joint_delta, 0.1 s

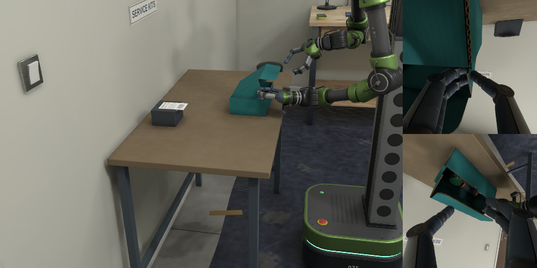R joints -72 -33 136 -75 -90 -61, 336 -48 985, 71 26 -65, -61 70 -38, 58, tips 0 -38 145, 12 37 147, -12 37 147. L joints -36 -25 95 -109 -66 22, 464 121 913, 96 -27 6, 25 96 14, 0, tips 0 8 144, 12 -8 146, -12 -6 146. Torso joints 657. Base. Camera 270 1984 1596, 22 -88 -43, -97 -22 -4

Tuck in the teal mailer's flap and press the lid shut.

R596605535613525233501t500500500i500501500m500500500 L501500499498500500501t500483492i500521488m500512494 B500500500
